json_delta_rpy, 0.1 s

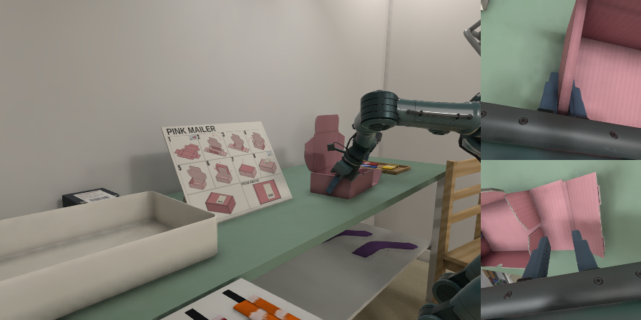R 520 -133 105, 9 32 -94, 0 -95 -32, 32. L 517 183 25, 53 2 -85, -1 -100 -3, 9. Base. Camera 0 1288 331, 64 -75 -17, -76 -65 0

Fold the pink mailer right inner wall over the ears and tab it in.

{"right": {"position": {"x": 3.5, "y": -15.8, "z": -8.6}, "rotation": {"roll": 1.7, "pitch": -0.7, "yaw": -0.2}}, "left": {"grip": 0.05}}
